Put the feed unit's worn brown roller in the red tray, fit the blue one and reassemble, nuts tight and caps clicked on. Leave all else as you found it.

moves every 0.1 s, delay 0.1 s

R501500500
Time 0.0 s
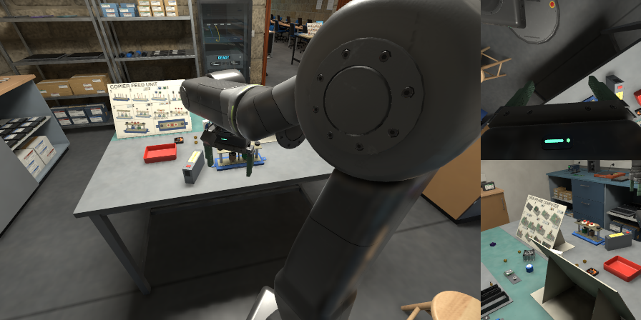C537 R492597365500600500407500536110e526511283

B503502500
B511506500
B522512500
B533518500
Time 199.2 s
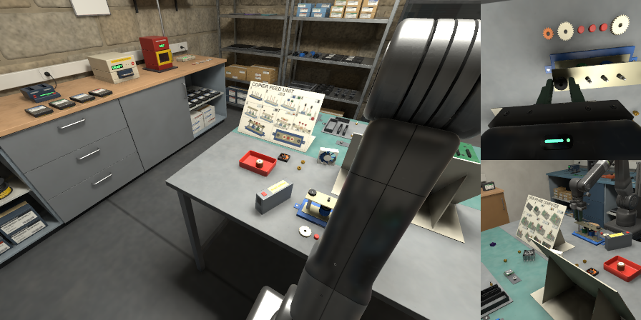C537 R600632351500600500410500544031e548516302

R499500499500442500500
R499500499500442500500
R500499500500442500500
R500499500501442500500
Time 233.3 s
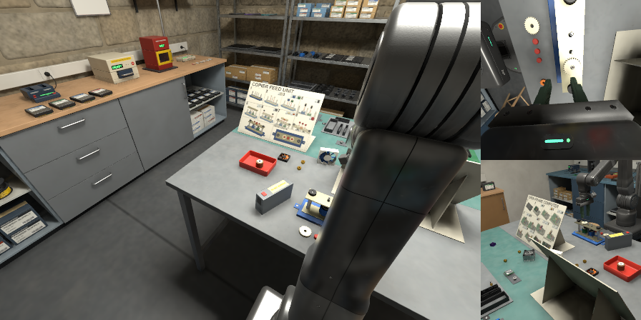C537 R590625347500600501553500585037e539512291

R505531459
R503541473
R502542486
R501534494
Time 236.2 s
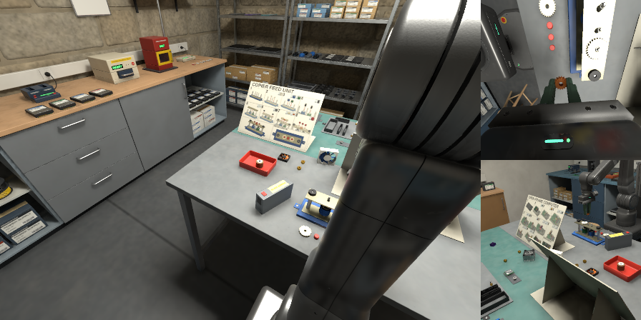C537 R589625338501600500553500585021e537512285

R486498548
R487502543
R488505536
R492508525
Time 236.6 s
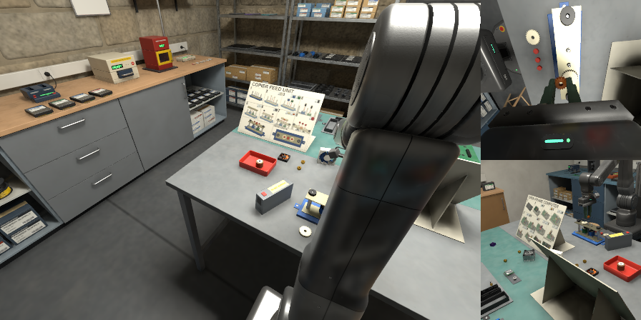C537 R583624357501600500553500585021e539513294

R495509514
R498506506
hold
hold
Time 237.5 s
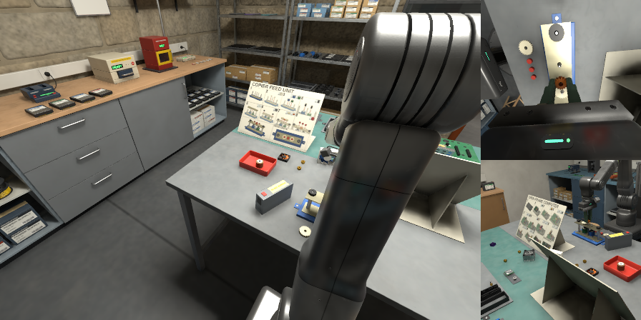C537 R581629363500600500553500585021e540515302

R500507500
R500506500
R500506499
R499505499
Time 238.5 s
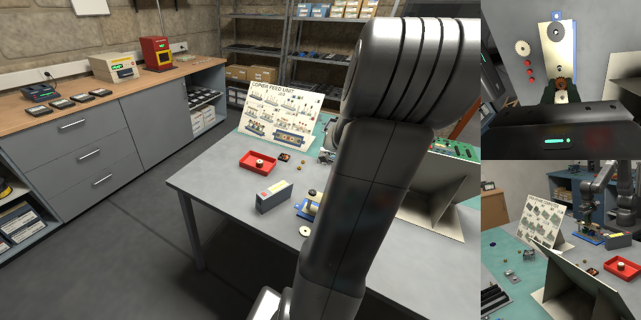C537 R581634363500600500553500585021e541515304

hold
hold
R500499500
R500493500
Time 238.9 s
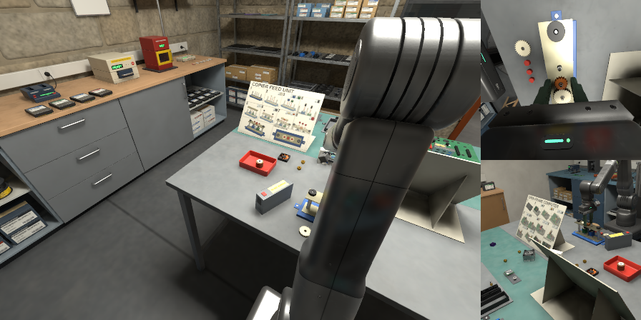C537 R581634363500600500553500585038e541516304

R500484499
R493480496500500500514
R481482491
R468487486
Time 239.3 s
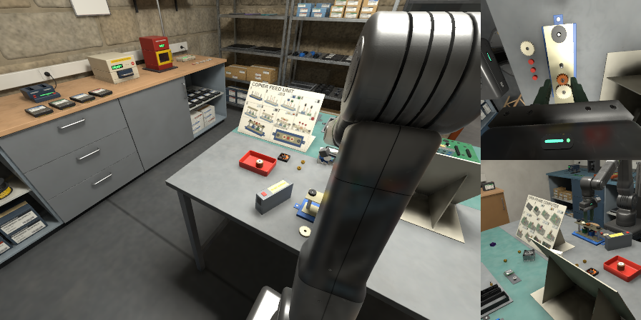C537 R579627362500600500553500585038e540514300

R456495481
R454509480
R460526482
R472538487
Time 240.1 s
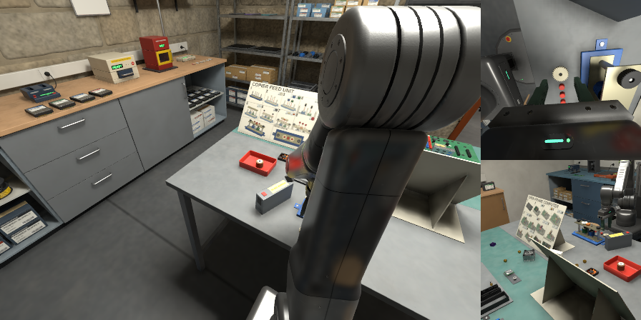C537 R555645352500600500553500585052e533513298

hold
R500501499
hold
hold
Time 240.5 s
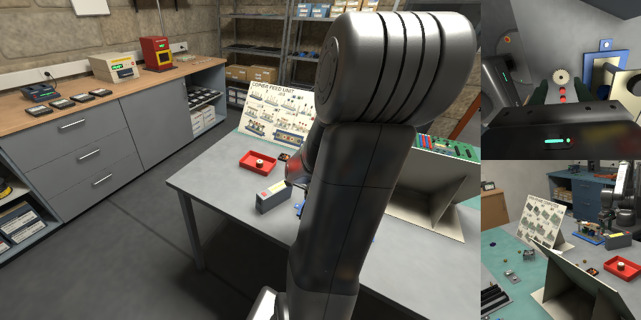C537 R555648352500600500553500585052e533514302

R500506500
R500513500
R500516500
R500515499500500500460
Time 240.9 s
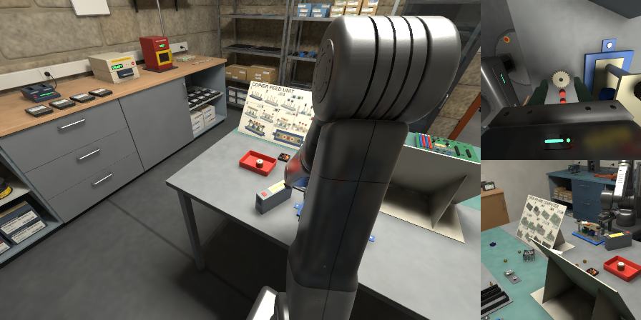C537 R555652352500600500553500585052e534515305

R500510499500500500460
R500505500500500500460
R500502500
hold
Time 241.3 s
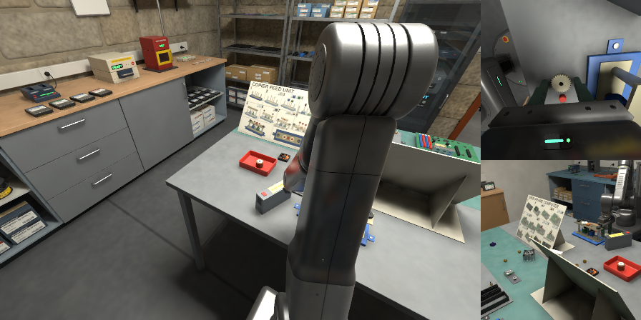C537 R555656352500600500553500585044e534517310

R500500499500500500464
hold
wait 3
R500488500
R501474500
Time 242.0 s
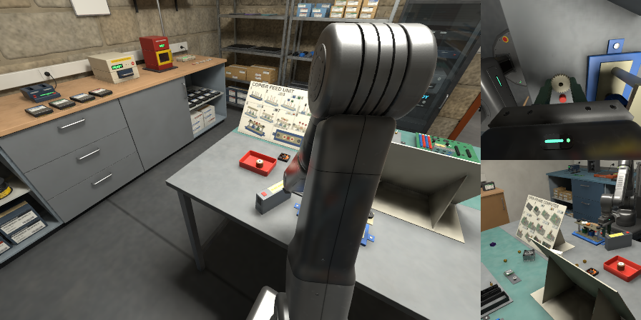C537 R555655352500600499553500585035e534517311

R501461499
R502454500
R507451505
R513453510
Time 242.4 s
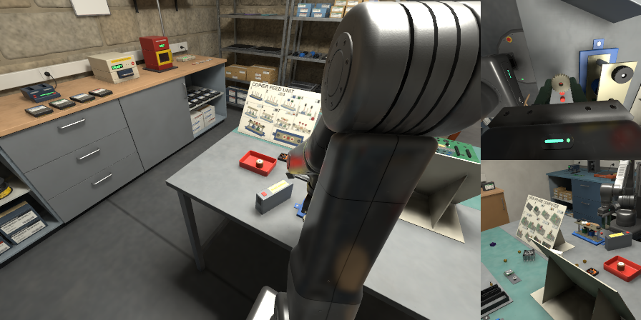C537 R556638352500600500553500585035e533513295

R523465518
R532479525
R534493527
R530502524
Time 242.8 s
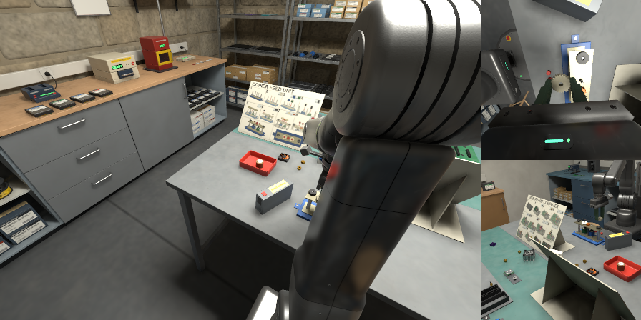C537 R567624361500600500553500585035e534512291

R521507517
R512509509
R505506503
hold
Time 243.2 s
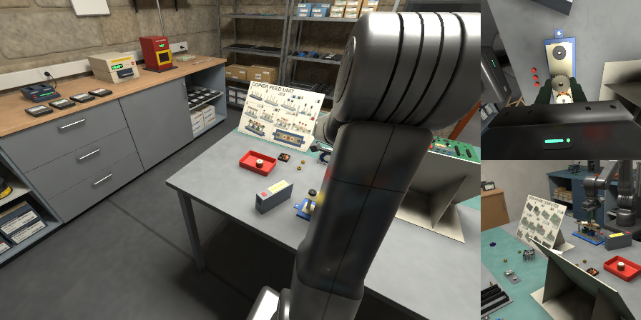C537 R575627367500600499553501585035e538514301

hold
hold
R500503499
R500506499
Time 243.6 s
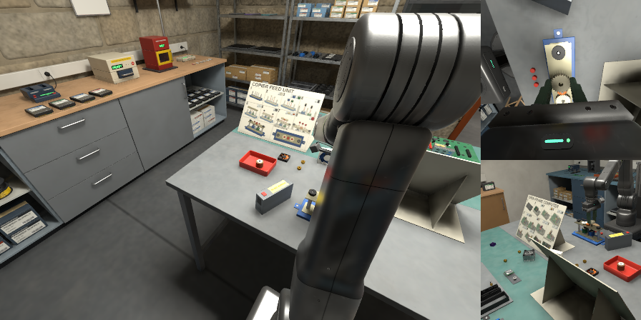C537 R575628367500600500553500585035e538515302

R500507499
R500507500
R500507500
R500507499
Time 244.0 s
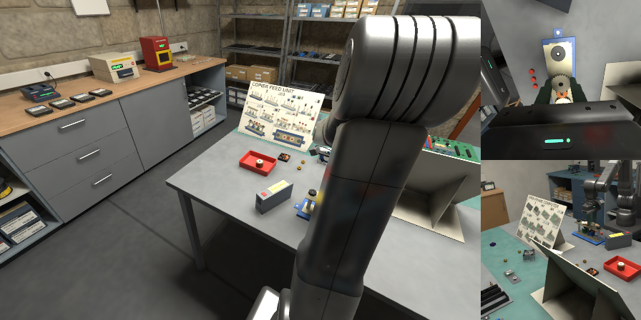C537 R575631368500600500553500585035e539515304

R500507499
R500505499
hold
hold
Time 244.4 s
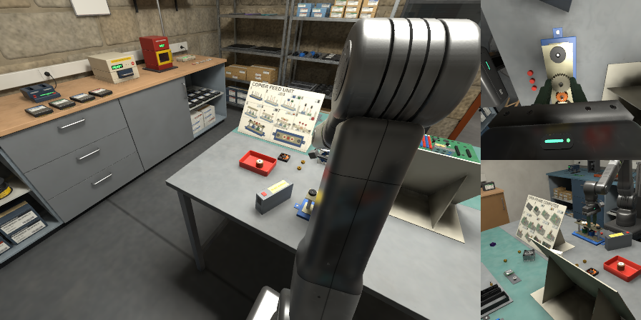C537 R575634367500600500553500585035e539516306

R500500499500500500516
hold
hold
hold
R500498500
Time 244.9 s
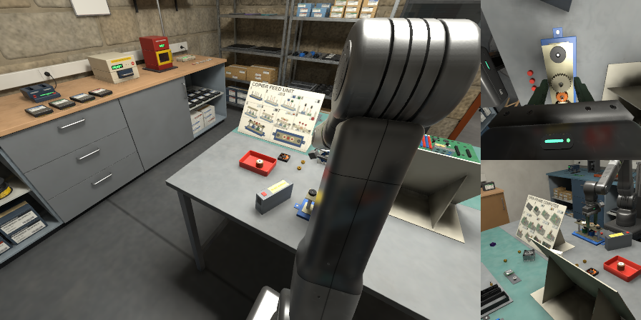C537 R575634367500600500553500585051e539516306

R499489500
R498480497501500500476
R494479489
R489485478
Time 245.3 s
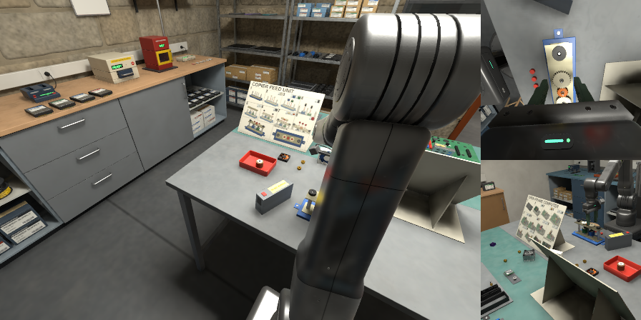C537 R574628366500600500553500585049e538515302

R482494467
R478504460
R481520465
R486535475
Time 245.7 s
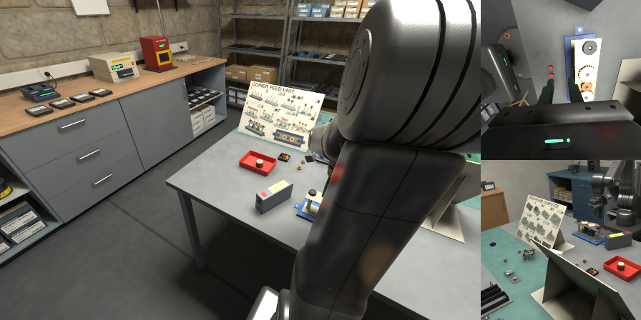C537 R566628353501600501553499585027e534512289

R492541486
R496537493
R499528497
R500519498
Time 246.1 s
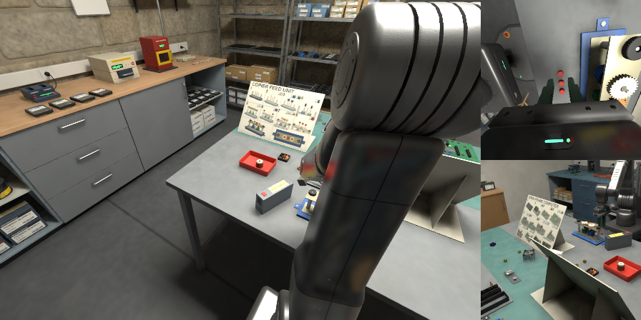C537 R563644347500600500553500585027e535513295

R500509499
hold
R500500500
hold
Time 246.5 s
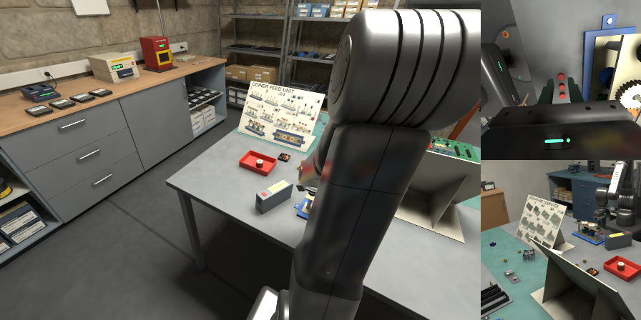C537 R563648347500600500553500585027e536514300

R500501499
R500506499
R500513500
R500516500
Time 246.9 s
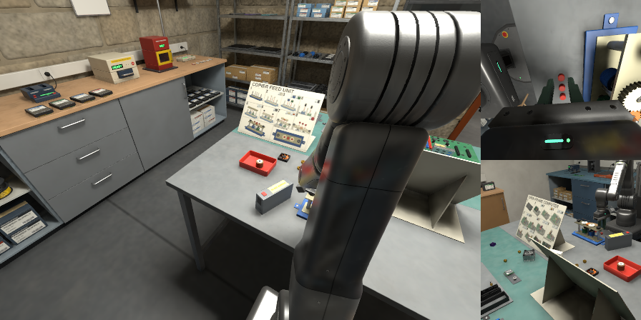C537 R563650347500600500553499585027e536514301

R500515500500500500472
R500510499
R500505499
hold
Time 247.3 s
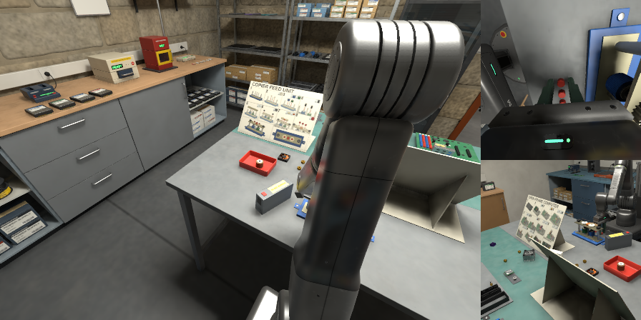C537 R563655347500600500553500585021e538516308

hold
hold
R500489500
R500475500
R500462500
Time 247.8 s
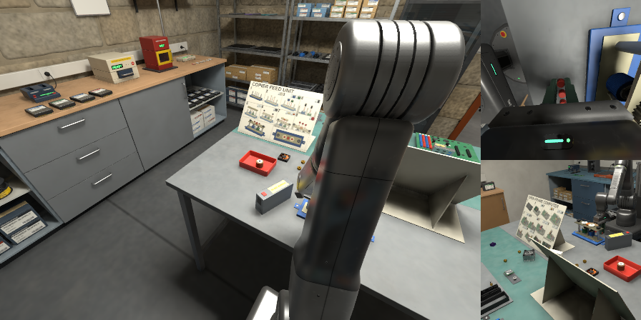C537 R563654346500600500553500585015e537516306

R501454501
R504451506
R507454512
R513464524
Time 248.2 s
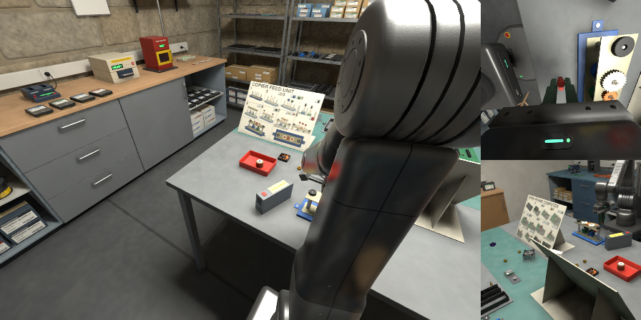C537 R564635348500600501553499585015e534512289

R519477534
R521491536
R518502532
R513507522
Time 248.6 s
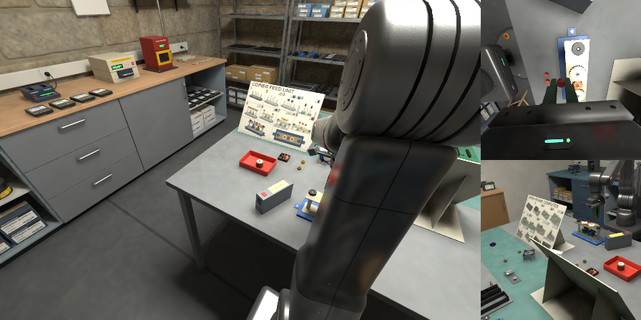C537 R571624361500600500553500585015e535513293

R508509513
R503506505
R500502501500500500500
hold
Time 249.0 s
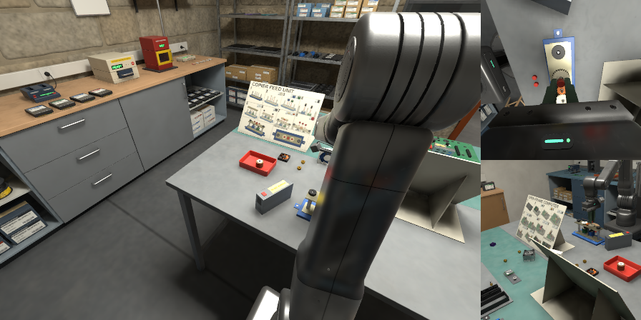C537 R575627367500600500553500585015e538514302

hold
R500502499
R500505499
R500507499
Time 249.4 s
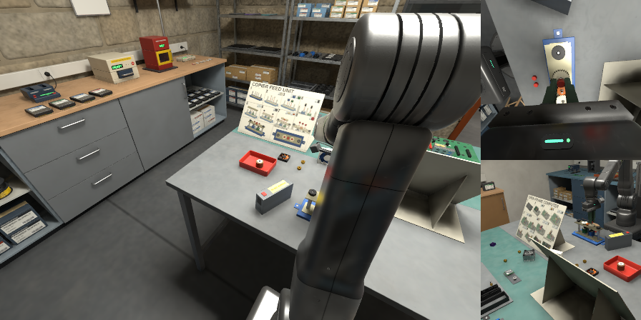C537 R575628367500600500553500585015e538515302

R500508499
R500507499
R500505499
R500506499
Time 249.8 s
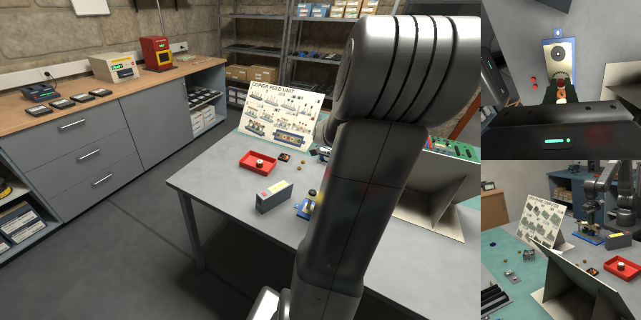C537 R575631368500600500553500585015e539515304

R500507499
R500505499
R500503499
R500501499
R500500499
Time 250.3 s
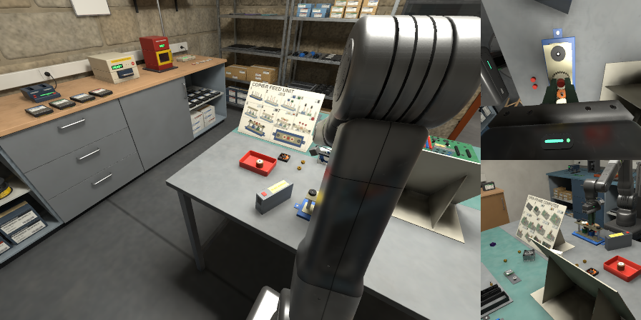C537 R575631368500600500553500585015e539515304

hold
hold
R500500499500500500513
hold
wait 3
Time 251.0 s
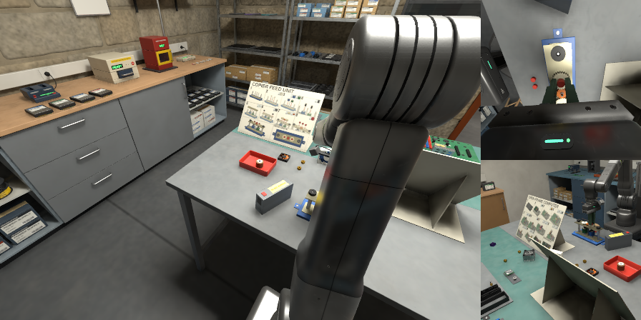C537 R575631367500600500553500585025e539515304

hold
R500496499
R500489499
R498484493
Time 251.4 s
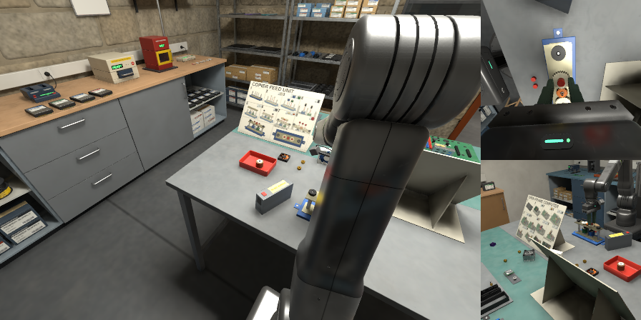C537 R575630367500600500553500585028e539515303

R495484481
R492490467
R490498456
R490512456
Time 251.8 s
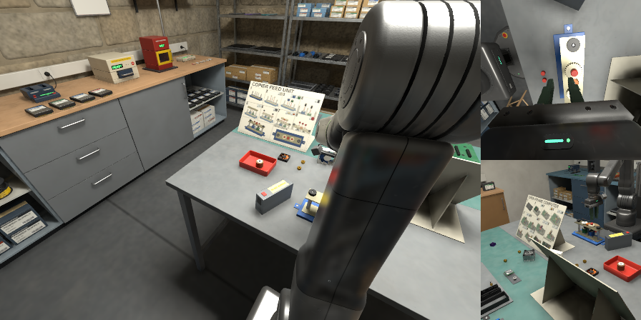C537 R572624357500600500553500585028e536513293

R492530464
R495541477
R497542488
R499535494
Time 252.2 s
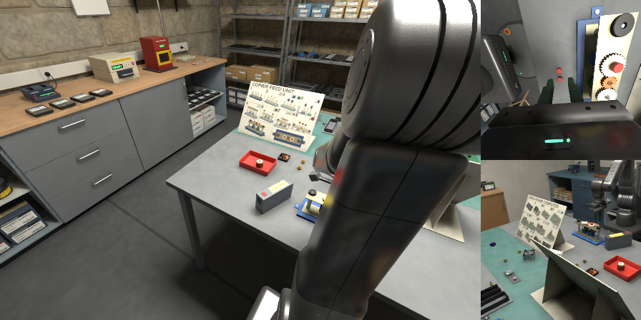C537 R569638344500600500553500585028e535512289

R499526497
R500515499
R500506500
hold
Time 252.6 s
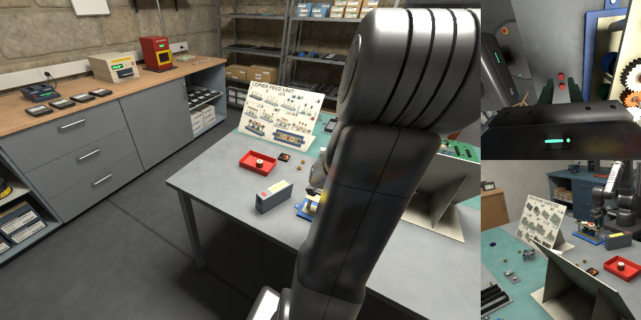C537 R569648343500600500553500585028e538514299

hold
R500506500
R500513500
R500516500
R500515499500500500472
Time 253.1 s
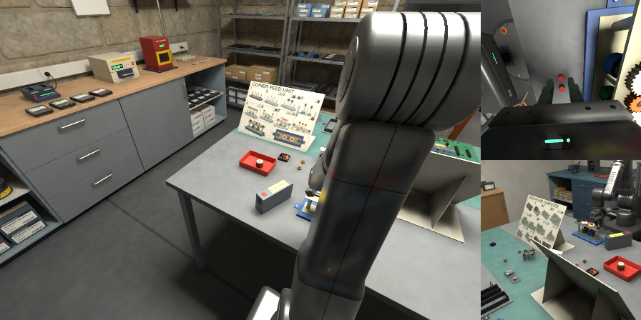C537 R569651343500600500553500585028e539515302

R500511499
R500505499
hold
R500501500
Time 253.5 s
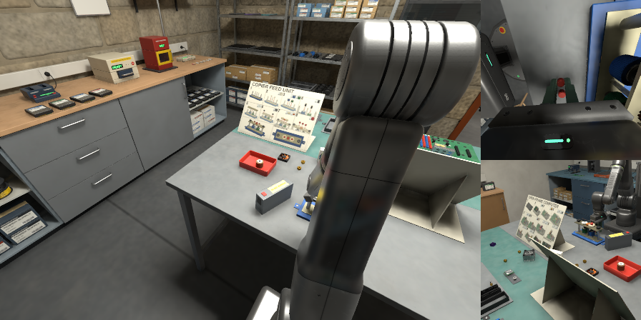C537 R569655343500600500553500585015e541516307

hold
hold
R500489500
R500475500
R500461500
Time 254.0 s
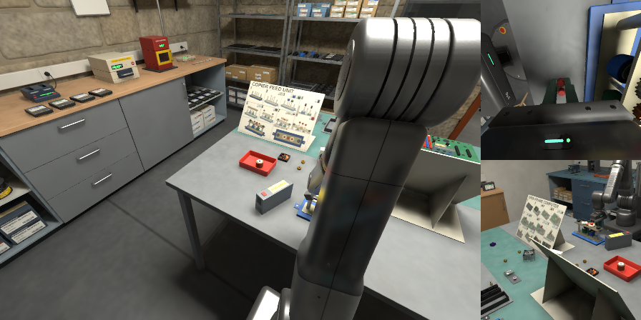C537 R569652343500600500553500585015e540516305

R501452501
R504449506
R507452512
R514462523
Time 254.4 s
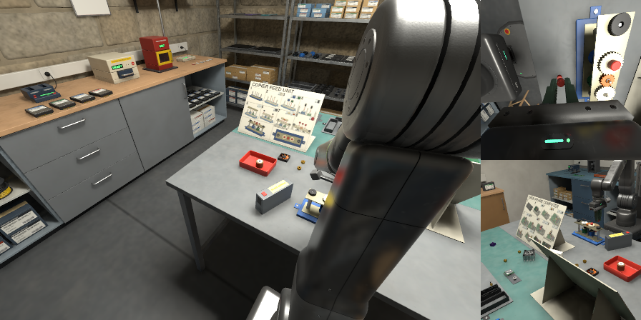C537 R570632345500600501553499585015e534512288

R521475533
R523492536
R520504532
R514510522
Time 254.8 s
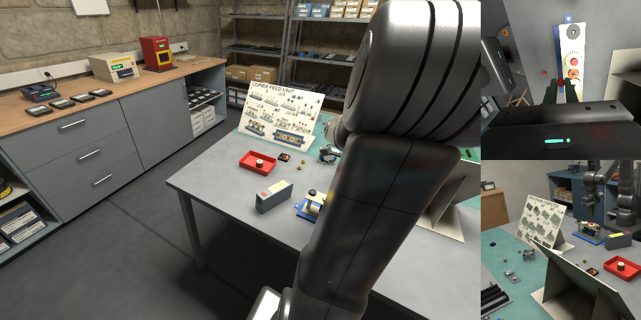C537 R579623358500600500553501585015e536512292

R507511512
R503507504
hold
hold
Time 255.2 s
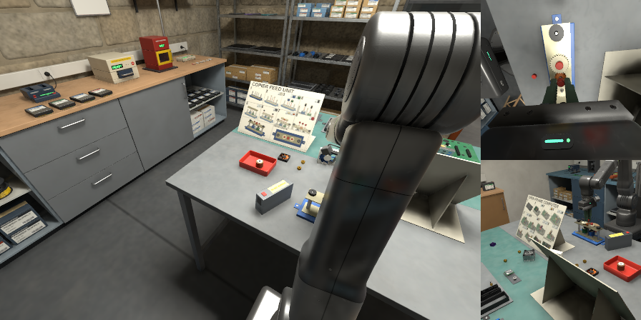C537 R582627363500600500553500585015e540514300

R499500499
hold
hold
R500502499
R500505499
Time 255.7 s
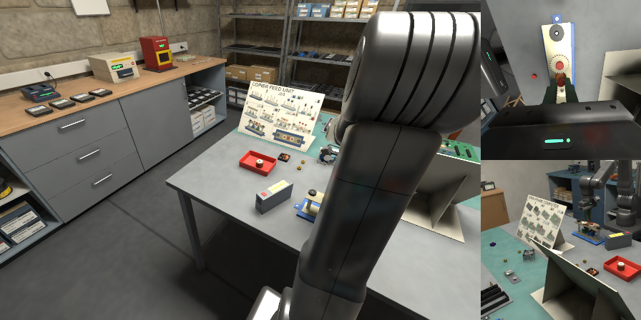C537 R581627363500600500553500585015e540514300

R500507499
R500507500
R500507500
R500506499
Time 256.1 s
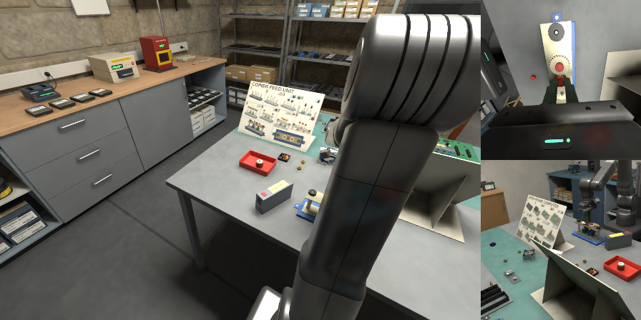C537 R582630363500600500553500585015e541515302

R500506499
R500507499
R500505499
R500503499
R500501499
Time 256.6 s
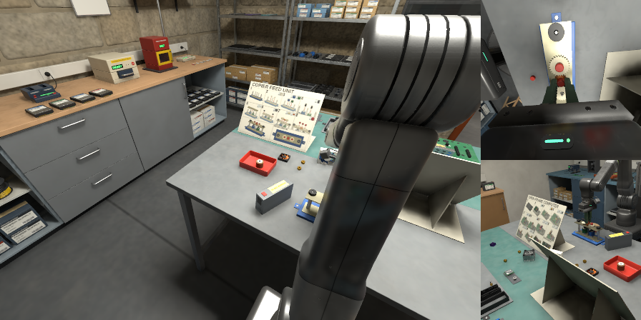C537 R582630363500600500553500585015e541515303

R500500499
hold
hold
R500500499500500500513
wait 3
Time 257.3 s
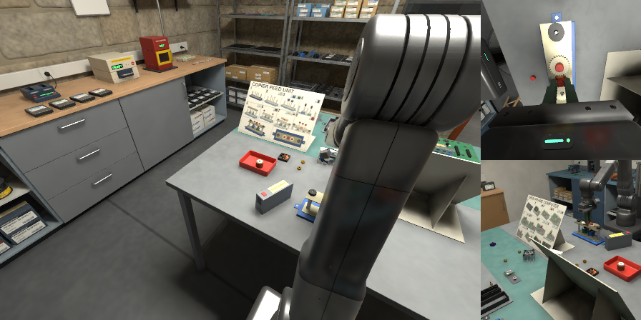C537 R582630363500600500553500585015e541515302

hold
hold
R500496500
R500490500
R498486493
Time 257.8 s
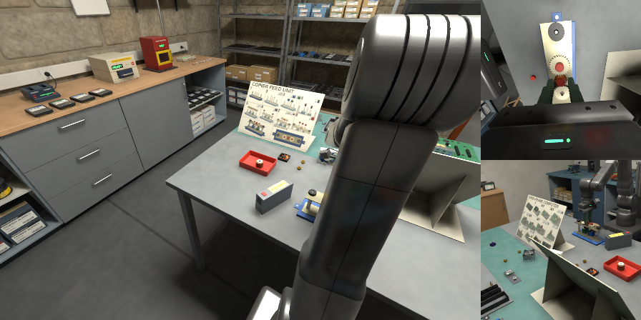C537 R582630363500600500553500585028e541515302

R494485481
R490489467
R488497457
R488513457
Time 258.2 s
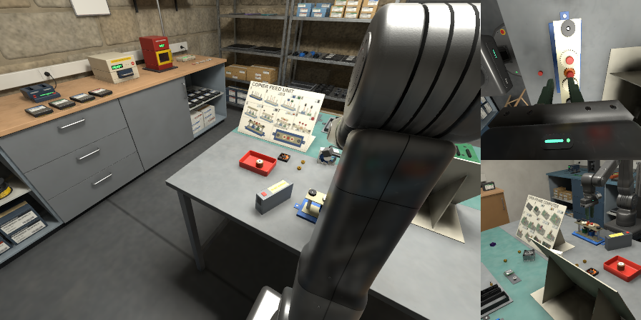C537 R579624355500600500553500585028e537513292

R490531465
R494541477
R497542488
R498535495
